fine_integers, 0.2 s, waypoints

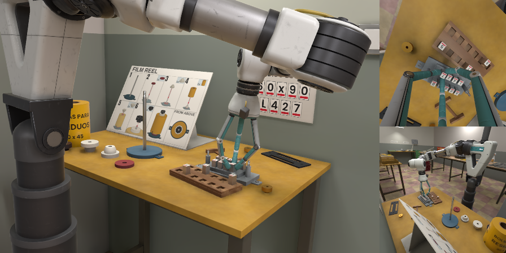R 447 -207 843, -2 13 -99, -6 99 13, 16, tips 0 -12 199, 13 7 200, -14 7 200. Base. Camera -329 -737 1162, 73 65 -23, 67 -74 3
44747,-20720,84257,899,-31198,-2019,1559,0,-1193,19873,1331,662,19976,-1432,664,19991,0,0,0

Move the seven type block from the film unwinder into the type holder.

44797,-20733,85632,927,-31196,-2023,1973,0,-1493,19872,1531,762,19976,-1582,778,19988,0,3,2
